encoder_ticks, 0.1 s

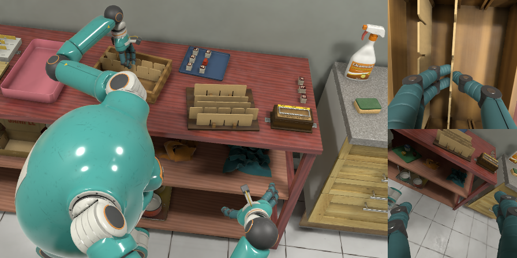R joints 68 53 -15 116 104 -80 36, 439 -54 1027, -2 80 -60, 86 32 40, 126, tips 0 -75 146, 12 74 147, -12 74 147. L joints -48 30 85 104 -90 99 -152, -43 652 898, 22 1 -98, -16 -99 -4, 0, tips 0 7 145, 12 -8 147, -12 -9 146. Torso joints 412. Base. Camera 282 -751 1998, -2 70 -72, 99 9 7
2821,2646,1881,3372,3227,1133,2463,126,0,-75,146,12,74,147,-12,74,147,1505,2393,3010,3226,1023,3176,319,0,0,7,145,12,-8,147,-12,-9,146,412,0,0,2048

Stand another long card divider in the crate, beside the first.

2817,2645,1879,3371,3225,1134,2460,126,0,-75,146,12,74,147,-12,74,147,1521,2387,2996,3227,1003,3173,315,0,0,1,143,12,-3,145,-12,-5,145,413,0,0,2048
